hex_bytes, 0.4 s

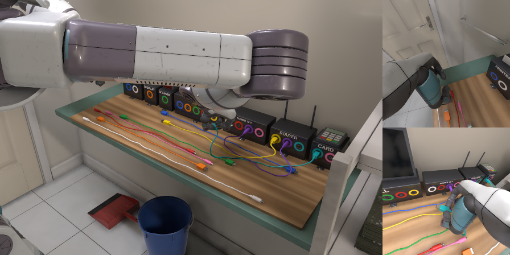R 83 641 1068, -18 94 28, 97 11 24, 1, tips 26 43 133, 28 74 135, 9 56 78. L -405 580 1347, 15 96 24, 83 2 -56, 11, tips 24 -36 133, 26 -81 135, 8 -54 93. Base. Camera 730, 0 51 86, 100 0 0

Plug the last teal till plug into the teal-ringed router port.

559AE66F0702867B59FFF7F37B382D7F384782D800800800800800800800800800E83800800800800800800800800800800800800
